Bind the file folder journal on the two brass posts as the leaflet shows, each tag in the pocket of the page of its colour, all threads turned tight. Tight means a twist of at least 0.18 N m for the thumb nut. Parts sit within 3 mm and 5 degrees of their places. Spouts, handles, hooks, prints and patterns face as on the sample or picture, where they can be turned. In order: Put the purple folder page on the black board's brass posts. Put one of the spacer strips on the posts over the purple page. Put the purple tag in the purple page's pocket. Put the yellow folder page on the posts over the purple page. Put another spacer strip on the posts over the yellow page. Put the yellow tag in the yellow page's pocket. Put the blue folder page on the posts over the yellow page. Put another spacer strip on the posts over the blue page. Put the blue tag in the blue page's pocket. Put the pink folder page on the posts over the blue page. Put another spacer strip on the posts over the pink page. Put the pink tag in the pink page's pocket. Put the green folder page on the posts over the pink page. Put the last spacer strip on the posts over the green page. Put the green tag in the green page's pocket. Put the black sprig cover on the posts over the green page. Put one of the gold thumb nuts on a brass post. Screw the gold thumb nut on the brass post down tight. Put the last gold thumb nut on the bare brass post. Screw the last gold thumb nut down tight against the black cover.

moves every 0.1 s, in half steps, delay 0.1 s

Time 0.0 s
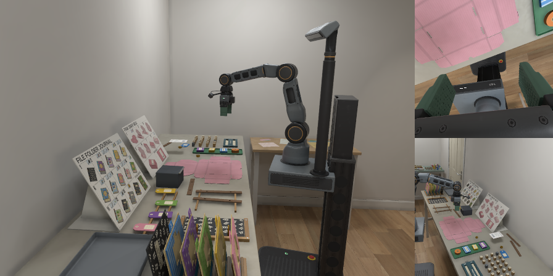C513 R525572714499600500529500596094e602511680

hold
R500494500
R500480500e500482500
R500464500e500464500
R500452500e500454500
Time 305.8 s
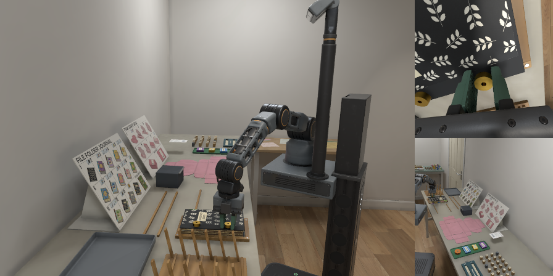C513 R519636502500600500593500463024e565550563

hold
R500500502
hold
R500500500500494500500
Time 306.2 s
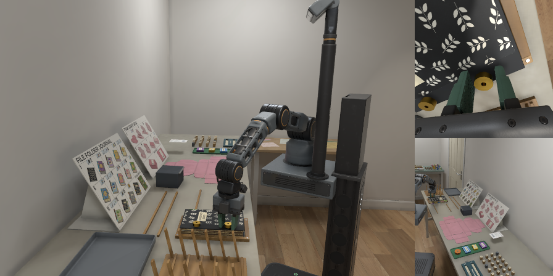C513 R519636502500600500592500461033e565550563

R500500500500468500500
R500500500500436500500
R500500500500412500500
R500500500500398498500
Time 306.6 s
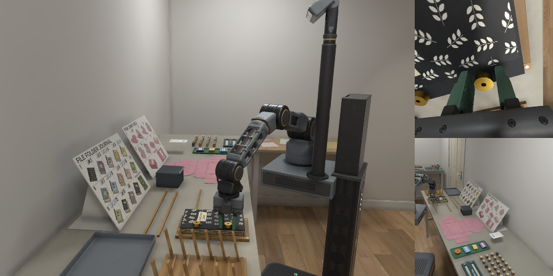C513 R519636502500600500600500492033e565550563

R500500500500392498500
R500500502500388500500
R500498500500388500500
R500498500500390498500
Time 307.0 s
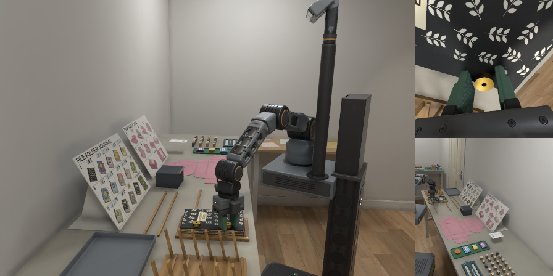C513 R519636502500600500575500566033e565550563

R500500500500390498500
R500500502500390500500
R500500500500390500500
R500500500500390498500
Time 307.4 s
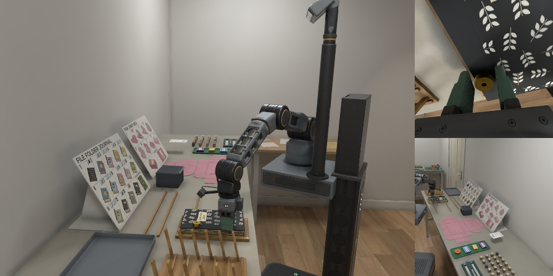C513 R519636502500600500504500600033e565550563

R500500500500390498500
R500500500500388500500
R500500500500388500500
R500500500500390498500
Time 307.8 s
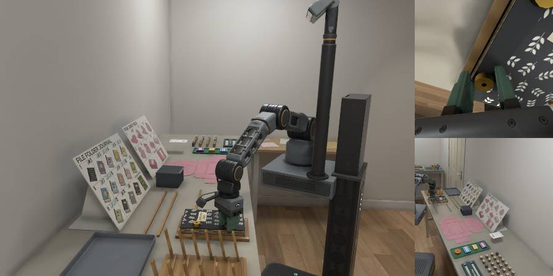C513 R519636501500600500429500571033e565550563

R500500502500390498500
R500498502500390500500
R500498500498388500500
R500500500500388498500
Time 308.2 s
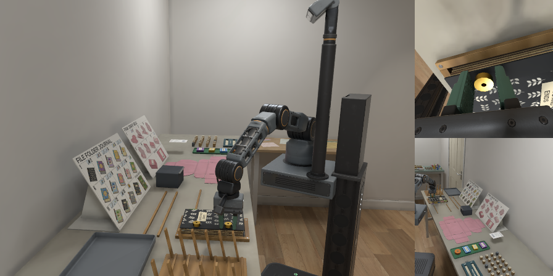C513 R519636502500600500400500497033e565550563

R500500500500390500500
R500500500500390500500
R500498500500390500500
R500500502500390498500
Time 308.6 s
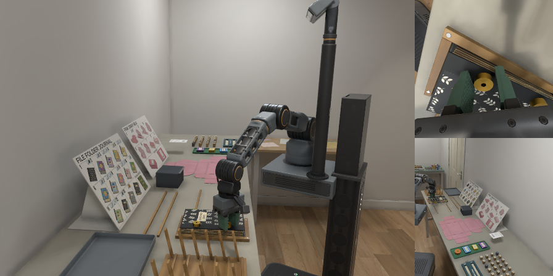C513 R519636502500600500434500425033e565550563

R500500500500390498500
R500500500500390500500
R500500500500402500500
R500500500500420500485
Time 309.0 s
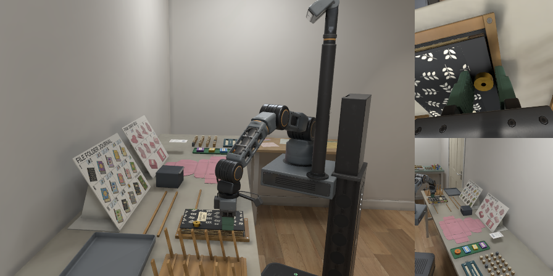C513 R519636502500600500508500400033e565550563

R500500500500452500500
R500500500498482500500
hold
R500498502500500500500
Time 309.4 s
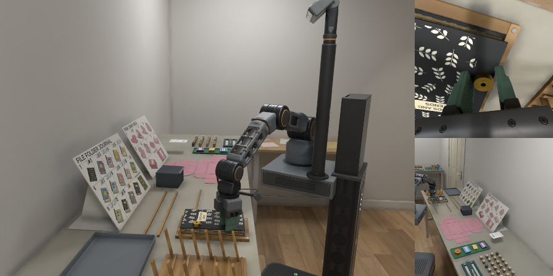C513 R519636501500600500537500407028e565550563

hold
hold
R500498500500500500492
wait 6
R500496500500532500500
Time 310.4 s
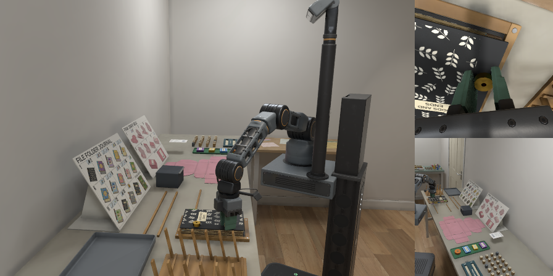C513 R519636502500600500537500407024e565550563

R500496500500566500500
R500496500500590500500
R500498500500604500500
R502498500500610500504
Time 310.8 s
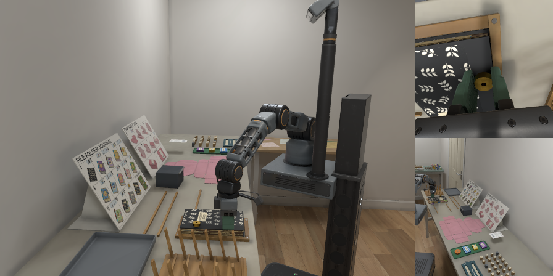C513 R519636502500600500476500403023e565550563

R502498500500606500500
R500498500500580500500
R500498500500552500500
R500498500500540500500
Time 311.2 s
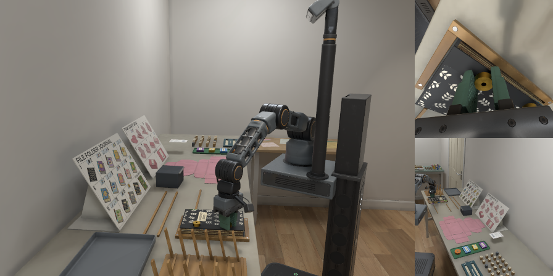C513 R519636502500600499426500433023e565550564

R500498500502538501500
R500498500502536501500
R500498500500540500500
R500498500500566500500
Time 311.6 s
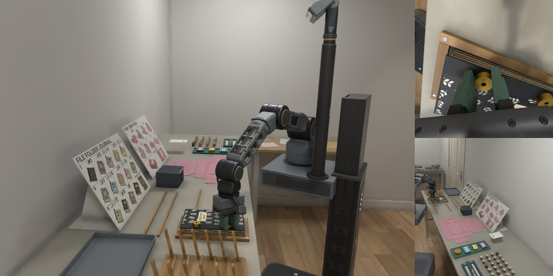C513 R519636502500600500410500457023e565550563

R500498500500594500500
R500498498500608500500
R500498498500606502500
R500498498500582502500
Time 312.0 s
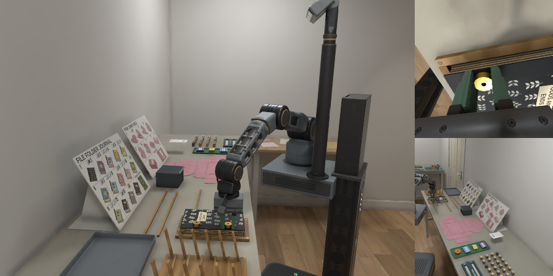C513 R519636502500600500404500529023e565550563

R500498498500554500500
R500498498500540500500
R500498498500536502500
R500498498500536502500
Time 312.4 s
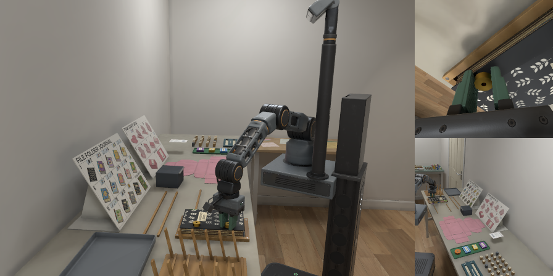C513 R519636502501600500420500560023e565550563

R500498498500540500500
R500498500498566500500
R500498500500590502500
R500498500500578502500
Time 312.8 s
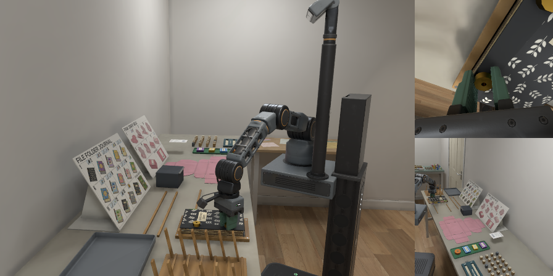C513 R519636502500600500456500590023e565550563

R500498500500552502500
R500498500500540500500
R500498500500538500500
R500498500500536500500
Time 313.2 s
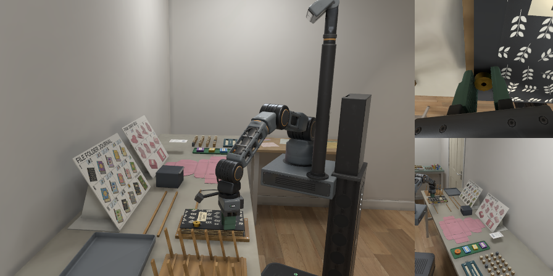C513 R519636502500600500489500599023e565550563

R500498500500540500500
R500498500500566502500
R500498500500590502500
R500496500500578500500
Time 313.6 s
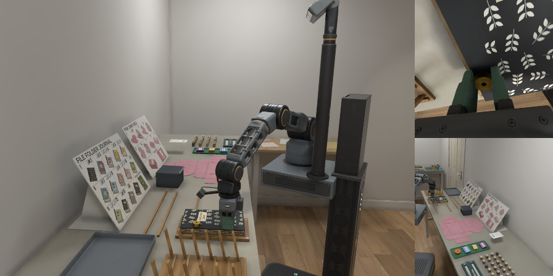C513 R519636502500600500535500593023e565550563

R500496500500552500500
R500496500500540500500
R500498500500538500500
R500498500500536500500
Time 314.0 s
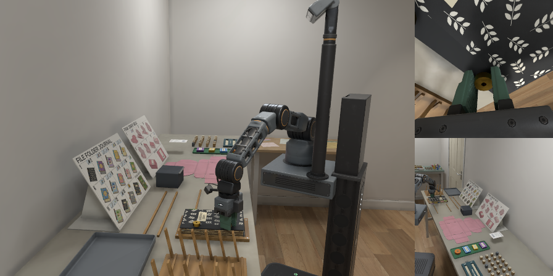C513 R519636502500600500565500576023e565550563

R500498500500540500500
R500498500500566502500
R500498500500590502500
R500496500500578500500
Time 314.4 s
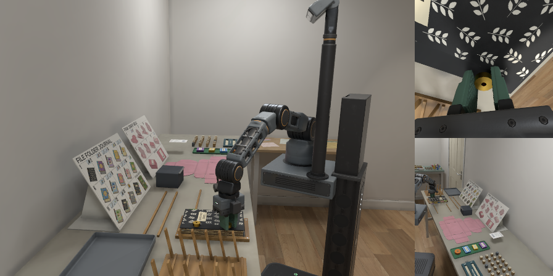C513 R519636502500600500592500538023e565550563

R500496500500554500500
R500496500500540500500
R500496500500536500500
R500496500500536500500
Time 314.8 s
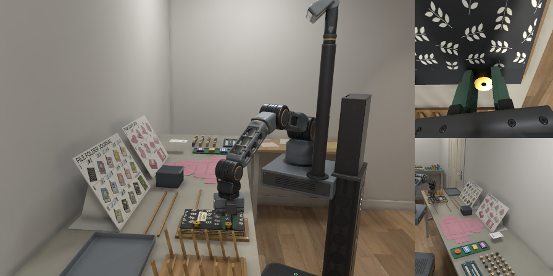C513 R519636502500600500600500504023e565550563

R500496502500540502500
R500498502500552502500
R500498500500562500510
R500498500500544500500
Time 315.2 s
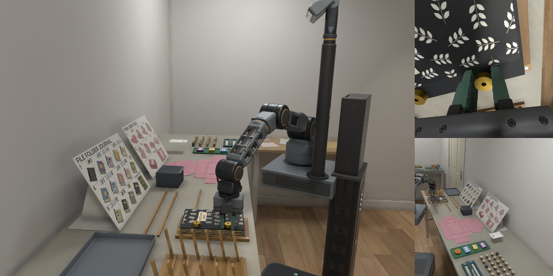C513 R519636502500600500595500468023e565550563

hold
hold
hold
hold
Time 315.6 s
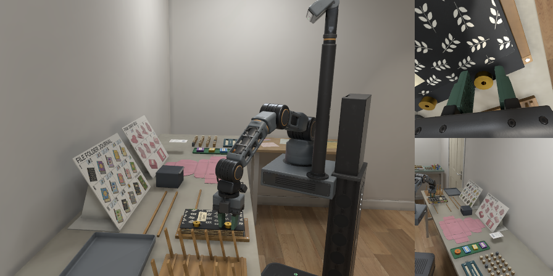C513 R519635502500600499592500461033e565550563

R500500500500494500500
R500500502500466500500
R500500502500436500500
R500500500500412500500
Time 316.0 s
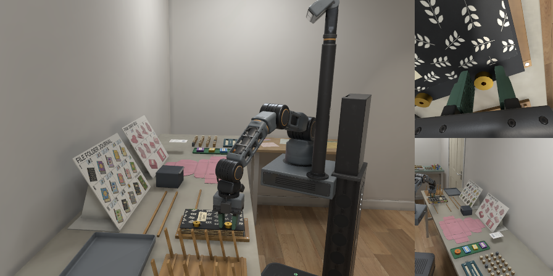C513 R519636502500600500599500484033e565550564

R500500500500398500500
R500500500500390500500
R500498500500390500500
R500498500500388498500
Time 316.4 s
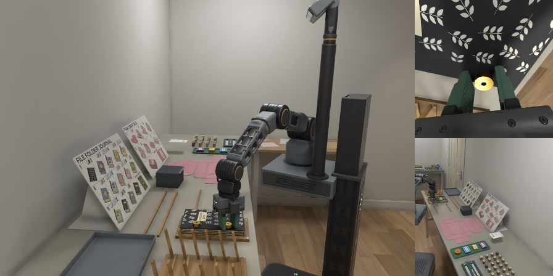C513 R519635502500600500581500558033e565550563

R500500500500390498500
R500500502500390500500
R500500500500390500500
R500500500500388500500
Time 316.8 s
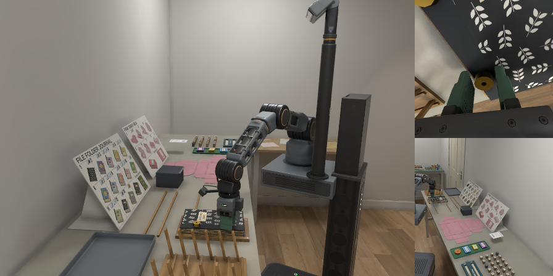C513 R519635502500600500524500597033e565550564

R500500500500390500500
R500498502500390500500
R500498500500388500500
R500500500500388498500
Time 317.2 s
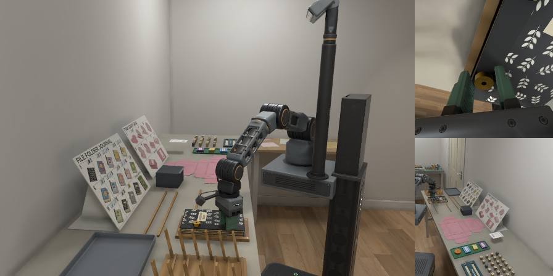C513 R519635502500600500437500577033e565550563

R500500500500390498500
R500500502500390500500
R500500500500390500500
R500500500500388500500
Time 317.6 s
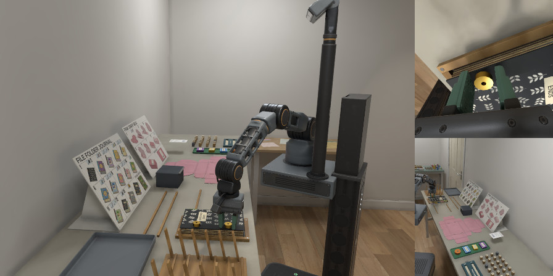C513 R519635502500600500400500507033e565550563

R500500500500388500500
R500500500500390500500
R500500500500390500500
R500500500500390498500
